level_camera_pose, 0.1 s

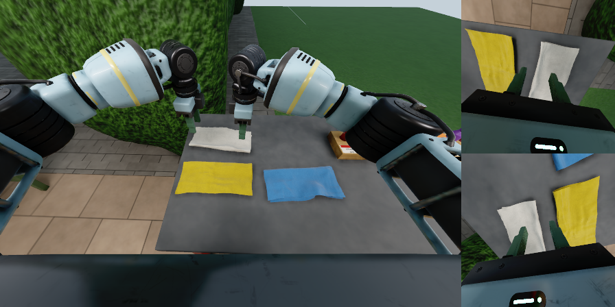R 42 366 386, 1 100 0, -14 0 -99, 45. L -125 362 413, 1 100 0, 14 -1 99, 46. Base. Head 0 52. Camera 1296, 0 79 61, 100 0 0
R510592347501600500486500401045 L469591353501600500514499599046 B500500500 E500500

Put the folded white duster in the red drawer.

R510591346501600500486500401045 L469590353501600500514499599046 B499501507
